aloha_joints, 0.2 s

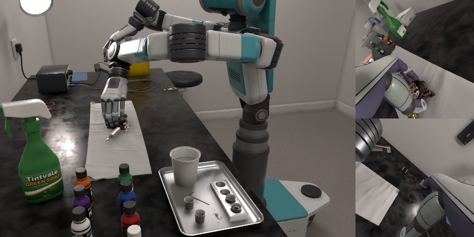R joints 113 41 -79 120 67 -93 76, 548 -85 169, 5 0 -100, 100 0 5, 93, tips 15 -10 122, 21 104 119, 3 105 123, -13 105 119, -29 101 99. L joints 117 31 -110 98 73 -102 134, 603 177 29, 1 1 -100, -35 -94 -1, 45, tips 16 -14 122, 21 -72 123, 4 -76 124, -12 -76 119, -28 -70 108. Torso joints 196. Camera 602 1157 430, -20 -90 -39, -98 22 0
[2.034, 0.535, -1.918, 1.712, 1.277, -1.789, 2.345, 0.48, 0.016, -0.014, 0.122, 0.021, -0.072, 0.123, 0.004, -0.076, 0.124, -0.012, -0.076, 0.119, -0.028, -0.070, 0.108, 1.977, 0.723, -1.376, 2.103, 1.164, -1.626, 1.331, 1.00, 0.015, -0.010, 0.122, 0.021, 0.104, 0.119, 0.003, 0.105, 0.123, -0.013, 0.105, 0.119, -0.029, 0.101, 0.099, 0.196]

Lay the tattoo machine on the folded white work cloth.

[2.026, 0.540, -1.921, 1.717, 1.272, -1.776, 2.351, 0.68, 0.015, -0.005, 0.121, 0.021, -0.087, 0.122, 0.004, -0.086, 0.123, -0.012, -0.092, 0.119, -0.028, -0.084, 0.106, 1.978, 0.719, -1.376, 2.100, 1.163, -1.627, 1.331, 1.00, 0.015, -0.010, 0.122, 0.021, 0.104, 0.119, 0.004, 0.106, 0.123, -0.013, 0.106, 0.119, -0.029, 0.101, 0.098, 0.195]
